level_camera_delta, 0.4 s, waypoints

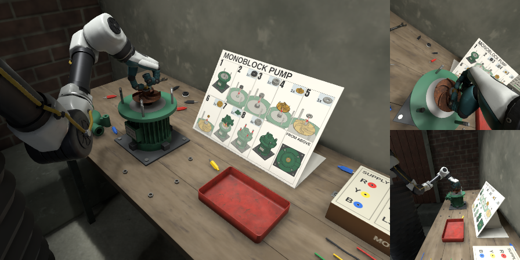R -154 391 795, 0 100 0, 80 0 60, 2, tips 18 34 106, 18 58 107, 7 44 72, -10 40 63, -21 40 57. Base. Camera 592, -1 57 82, 100 1 0

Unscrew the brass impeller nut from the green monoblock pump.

R501500500500402500498t501508496i501492497m500500495r500500495l501500497 B500500500
